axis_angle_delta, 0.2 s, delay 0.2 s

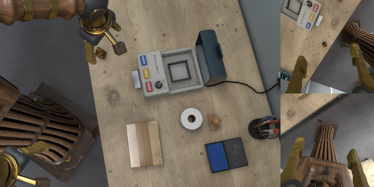R 362 47 1297, 0 0 -100, 0 -100 0, 100. L 320 408 1265, 0 -1 -100, 0 -100 1, 100. Camera 556 230 1948, -11 17 -98, 83 56 0

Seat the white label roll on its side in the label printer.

right position: 0.0 -0.1 -0.1
left position: 1.4 -0.1 -1.2; rotation: 0.09 -0.70 0.71 2.1
